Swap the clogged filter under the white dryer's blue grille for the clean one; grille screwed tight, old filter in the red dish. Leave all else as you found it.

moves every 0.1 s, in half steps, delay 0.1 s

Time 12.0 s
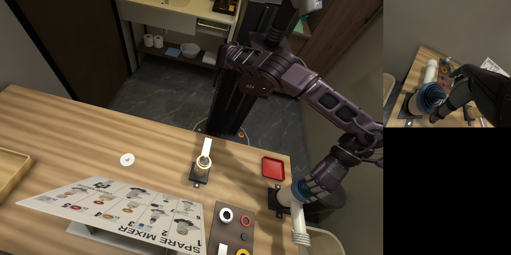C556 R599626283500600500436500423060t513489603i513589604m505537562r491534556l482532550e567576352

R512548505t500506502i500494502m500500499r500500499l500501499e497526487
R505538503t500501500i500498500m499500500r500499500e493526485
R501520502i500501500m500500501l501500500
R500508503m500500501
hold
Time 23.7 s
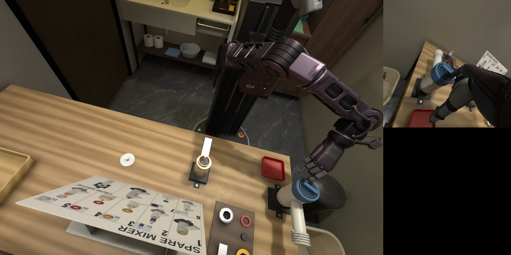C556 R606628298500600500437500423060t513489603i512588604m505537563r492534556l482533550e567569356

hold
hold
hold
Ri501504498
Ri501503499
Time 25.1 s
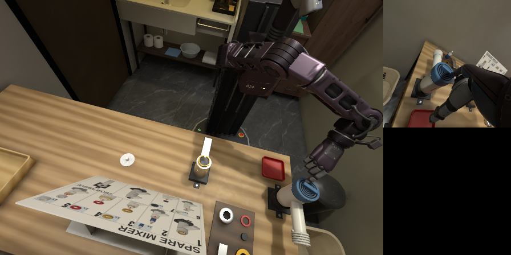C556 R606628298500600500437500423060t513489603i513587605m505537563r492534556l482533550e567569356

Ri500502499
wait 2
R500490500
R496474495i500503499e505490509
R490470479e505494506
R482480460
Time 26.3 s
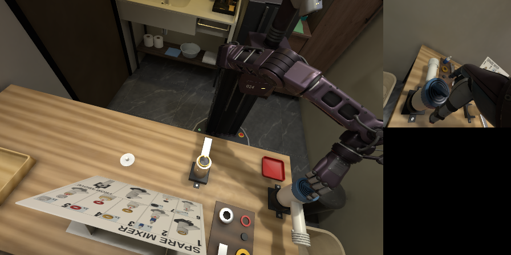C556 R600626284500600500437500423060t513489603i513588604m505537563r492534556l482533550e568576353

R500530500t500502501i500499500e491520487
R501528504t500501501i500501500e488518486
R500522503i500501500
R501512502
hold
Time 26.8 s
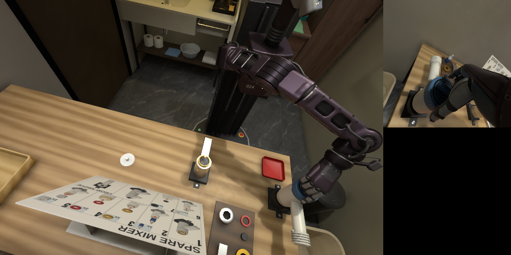C556 R600631284500600500437500423059t513491603i513588604m505537563r492534556l482533550e566579350

hold
R500500503t500501501i500498501
Rt500516501i500485501
Ri500489501
Rt500510500i500489500
Rt501504501i500496501m500500499r500500499
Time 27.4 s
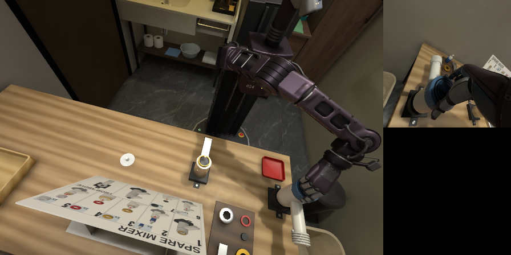C556 R600631284500600500437500423048t512497605i513579605m505537563r492534556l482533550e566579350

Rt500502501i500492502m500500498r500500498l500500498
Rt500511501i500486500m500500497
R501498502500472500500t500514501i500486500r500500498e464498491
R503500503503428500500t501516500i501486499m500500497r500500498l500501498e408508481
R500498503502392499500t500516501i501485500e374516479
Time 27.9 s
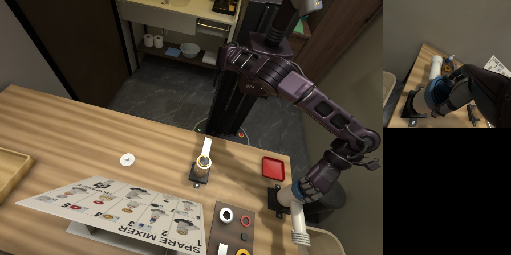C556 R600632284499600500446500416046t512498605i512577605m505537559r492534554l482533548e559579349

R500496503499380498500t500516501i502482500r499501498
R500496503499378498500t499517501i501481500m500500499l500500499
R503496503502378499500t499519500i501480499
R501498502502406499500t500519500i501478499m500500499r500501499
R501494502499450498500t501520500i502476499m500500499
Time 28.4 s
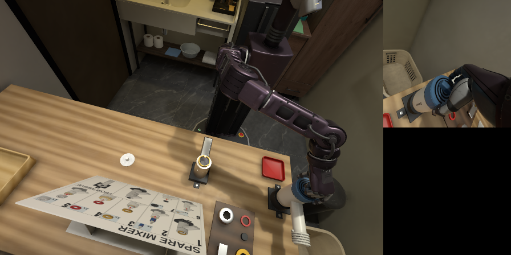C556 R600631284499600500541500409045t512499605i512577605m505537557r491534551l482534546e535588346

R503492503t501521500i502475498r500500499l501500499
R503490503t501523500i502475498m500500499r500500499
R501492502t501525500i502474498
Rt501526499i502473497m500500499r500500499l500501499
Rt501527499i501471497
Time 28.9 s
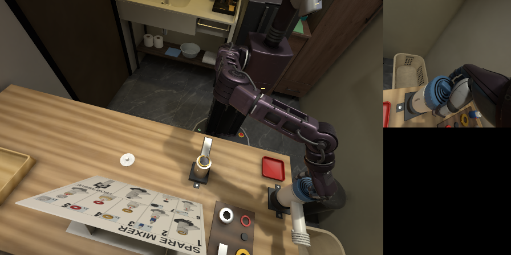C556 R599630284500600499553500415045t512499605i514576605m505537556r492535550l482534545e534589346

R503498503t501529499i501470497m500500499r500501499
Rt502530498i502469496
Rt502531498i503468495r500501499l500500499
Rt502532498i503467495m500501499
Rt502534497i502465494r500500499
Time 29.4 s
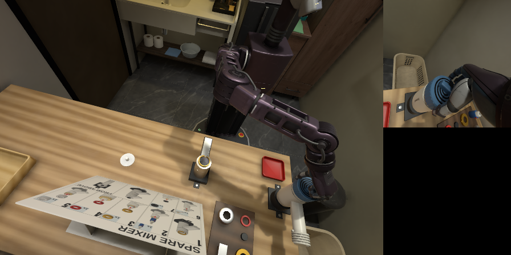C556 R599629284500600500552500415044t512499605i514576605m505537555r492536549l482535544e535588346

R504500502
Rt503536496i502463493m500500499r500500499
R503498503t503537496i503462493
Rt503539495i504461492m500500499l500501499
hold
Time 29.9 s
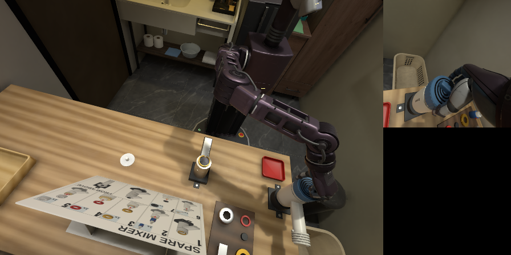C556 R600629284500600500552500415045t512500605i514576605m505538554r492536548l482535543e535588346

R501494502
R501476502500502500500e504484505
R494458505500504500500e499472508
R469444510500510500500
R441448517500514500500t505538495i499460491m500500499r500501499
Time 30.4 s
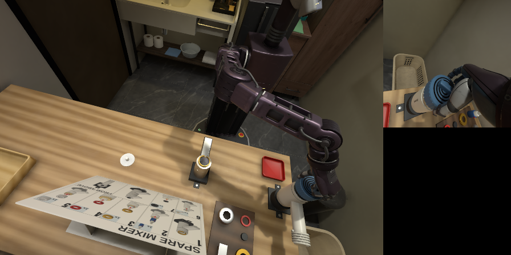C556 R598623284500600500550500413044t511500605i517576606m505538553r492536548l481535543e534584347

R416470522500520500500
R407504524500522500500t506538495
R413542522501522502500e426504527
R429574519501522502500e439518521
R448596516501524502500t500539495i506461492e457526511
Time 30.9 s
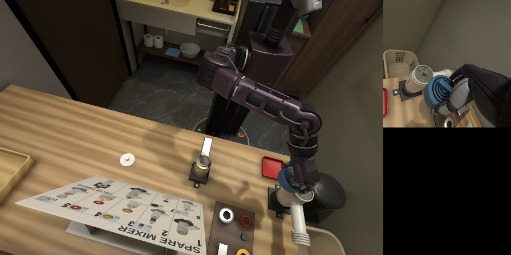C556 R579624289500600500536500407044t516499605i510576605m505538552r492537547l481535543e516583354

R464606510500524500500
R475612508500524500500t498539495
R484612506500522500500
R491612505500520500500
R495604504500518500500e507552484
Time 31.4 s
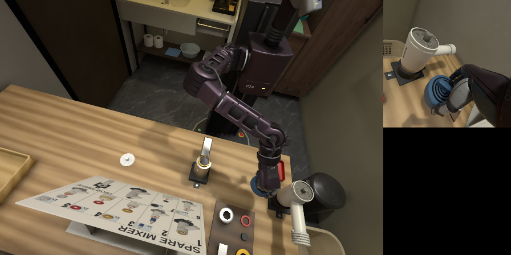C556 R571651291500600500516500401044t514500605i511576605m505538552r492537547l481535543e512595352

R498586504500514500500t499538495e510540487
R500562503
R501542502
R501528502t500527499i504471497
Rt501508501i501492501
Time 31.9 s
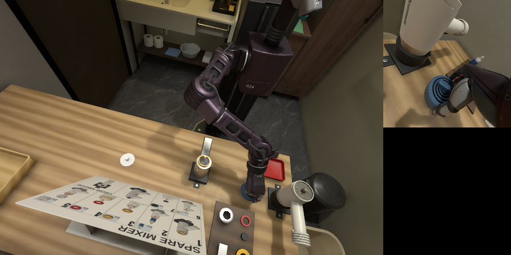C556 R570669291500600500509500400045t512499605i511576605m505538552r492537547l481535543e514602350

Rt501499500i499501500
R503496503t501497500i498503500
Rt501495500i499506500
Rt500492499i501512498m500499504r500500503l500500502
Ri502510498m500498506r500498505l500499503
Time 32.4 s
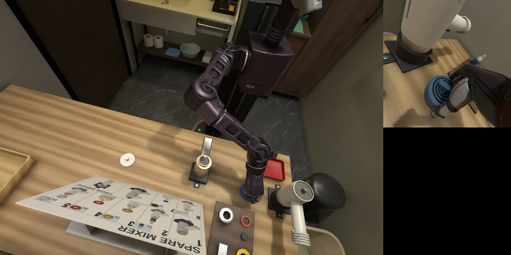C556 R570669291500600500509500400055t513493604i510584605m505537553r492537547l481535543e514603350

Ri502505499m500499506r500498506l501498505
Rt500499500m500500505r500499503l500499503
R501482502m500501504r500500502
R503458500r500500502l501499502
R509432498502502490500m500500502r500499503l501499503
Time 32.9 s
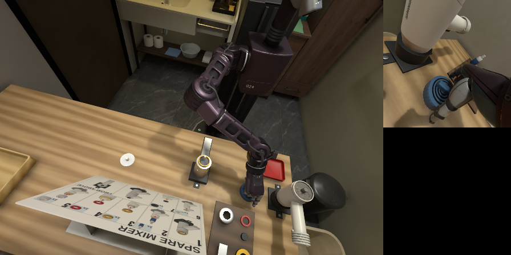C556 R570666291500600500509500400061t513490603i512589604m505537561r492535553l482534548e513601350

R516418494503502476500t500501500i500499500
R524410488503502463500t500511501i500488501e482472516
R531406484502502459500t500512501i500487501
R537406482502502459500t500514501i500485501
R541408483503502458500t500512500i500486500
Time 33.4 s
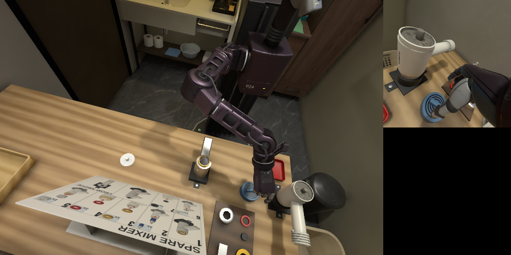C556 R576644288528596502507500400042t513502605i512576605m505536562r492534556l482533550e510595353

R543414482503502458500t500512500i500487500
R547416481502502456500t500513500i500488500
R548432483502502462500t500511500i500495500
R546454489501502470500i500495500e516500491
R535476494502500480500t500502499i501493499
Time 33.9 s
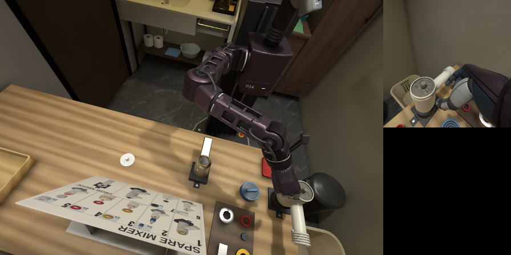C556 R588626283557582503505501400018t513518605i512561605m505536562r492534556l482533550e512595352

Rt501514496i502481495m500500498r500500498l500500498
R506498500t501506499i501494499m500500499r500500499l500500499
Rt501515496i501489497m500500498r500500498l500500498
Rt499493502i499511503m500500502r500500501l500500501
R507502502t499493502i499508502
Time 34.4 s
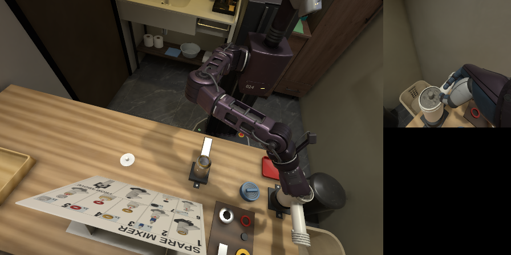C556 R590625283561579504506501400000t514530602i514548603m505536561r492534554l482533549e513596351

R521512503m500500502
R536526506i500503501
R543536508497500500500
R541538505
R529532504
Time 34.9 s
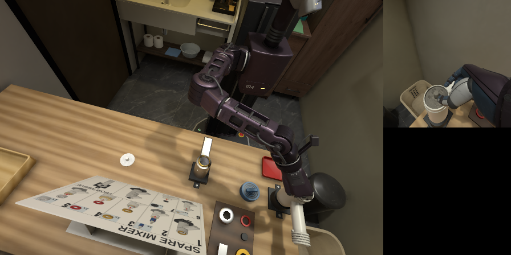C556 R597631284561579503506500400013t513521604i513557606m505536563r492534555l482533550e517598349

R518522503
R508512503
hold
hold
Rt500506500i500494500
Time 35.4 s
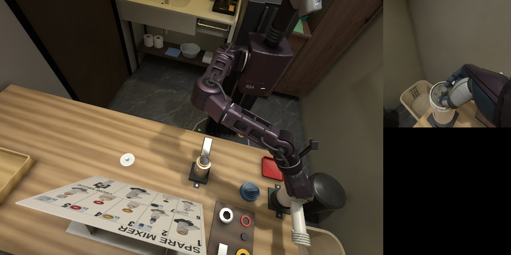C556 R599635284561579503506500400013t513521605i513557606m505536563r492534555l482533550e518599348

hold
Ri500494500
Rt500505500i500494500
Rt500504500i500494500
Rt500501499i500497499
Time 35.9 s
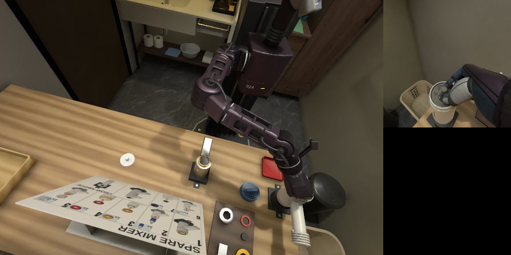C556 R599634284561579503505499400004t513527605i513550606m505536563r492534555l482533550e518599348

Rt500505498i501493497m500500498r500500499l500500499
Rt500506498m500500497r500500497l500500498
Rt501508498i501493498
Rm500500497l501500498
Rm500500497r500500498l501501498
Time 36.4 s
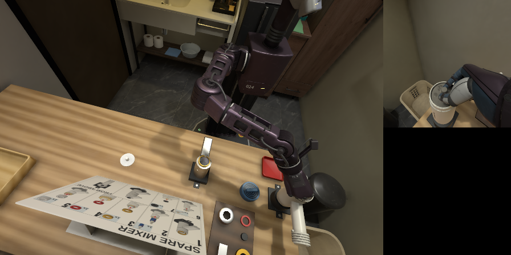C556 R599635284561579503505500400003t512527604i513549606m506537559r492534552l482533548e518599348

Rr500500498
hold
Rm500500498r500501498l500500498
R501486502
R501470502
R504446507
R505428515500498500500e499460508
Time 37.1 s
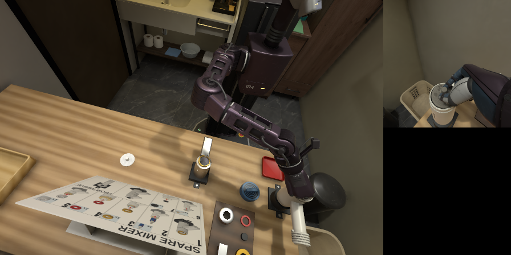C556 R599631284561579503505500400003t513527604i513549606m506537556r492535550l482534545e518597349

R505436530500496500500e492458512
R505462549500496500500
R506504566500496500500
R507540576500494500500
R507568579501492502500
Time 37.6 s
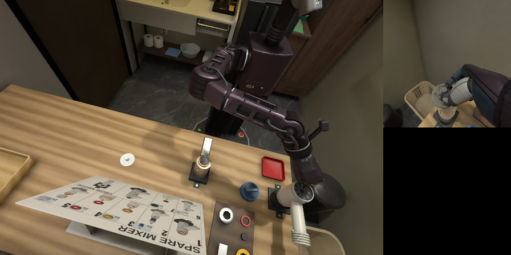C556 R600623294561579504508499400003t513527604i513549606m506537556r492535549l482534545e513592352

R507584576501492502500
R507590567500494500500
R508596562500494500500e484554500
R506600550502494499500
R505602543503492500500
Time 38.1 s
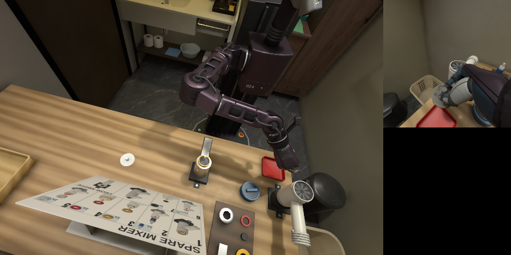C556 R601644311560580507513499401003t513527604i513549606m506537556r492535550l482534545e508604353

R505594530
R503576519500496500500
R502550509
R501524504
hold
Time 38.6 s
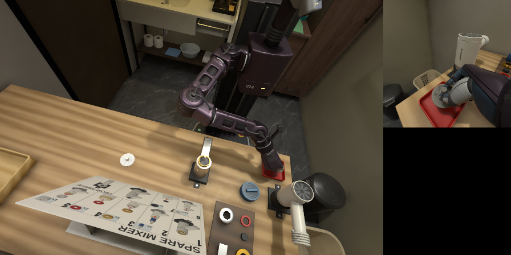C556 R601662316560579510517500401003t513527604i513549606m506537556r492535550l482534545e507617353

hold
hold
R503498500498500501500
R503504500
R508522503e507508496
R512540505e510526497
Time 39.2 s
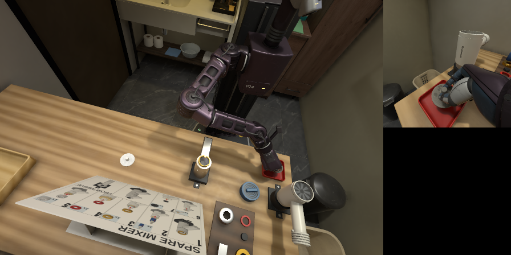C556 R602665316560579510517499401003t513527604i513549606m506537556r492535550l482534545e507618353

R512542505
R507532502t501505499i501495499
R501516502t500501500i500499500
R501506502t500499500i500501500
Rt500497500i500503500
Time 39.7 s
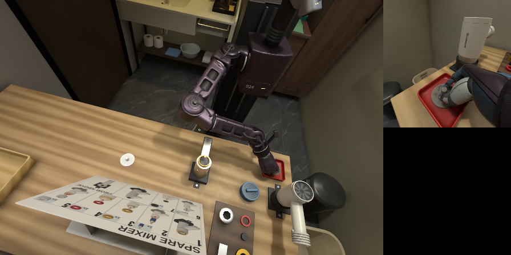C556 R603671316560579510517499401005t512526605i513550606m506537556r492535550l482534545e509623353

Rt500495500i499506500
Rt500492500i499510499m500499502r500499502l500500501
Rt500496500i499507499m500499503r500498503
Rm500499503l500499504
Rr500500502
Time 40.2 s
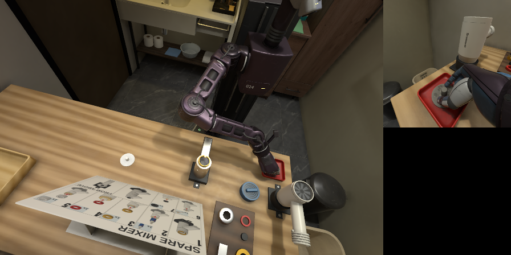C556 R603671316560579510517499401015t512520605i512559605m506536559r492533552l482533547e509623353

Rm500500502r500500502
hold
Rm500500502r500500502l500500501
Rl500500501
Rm500501501
Rm500501501
hold
R501484502
R501460502500502500500
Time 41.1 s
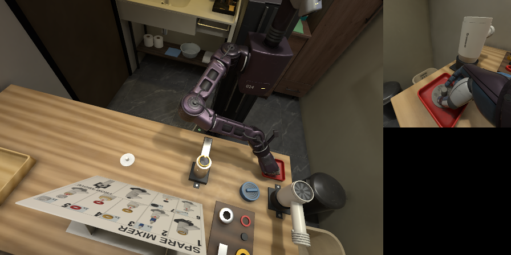C556 R603671316560579510517500401015t512520605i512559605m506536562r492533555l482533550e509623353

R491430502500506500500
R474408504500514500500e477436510
R450402506500520500500
R430410510500524500500
R411426513501524502500
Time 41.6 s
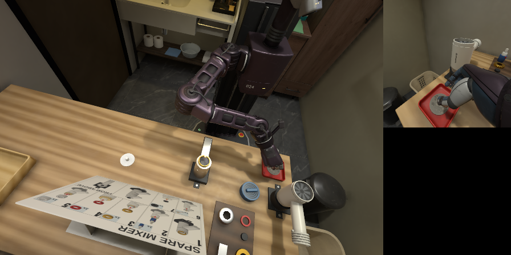C556 R596652317561579504507499400015t512520605i512559605m506536562r492533555l482533550e501610357

R398438513501524502500e425460569
R393452513500524500500e426470579
R390462513500524500500e429478587
R385470514500524500500
R385476514501524502500
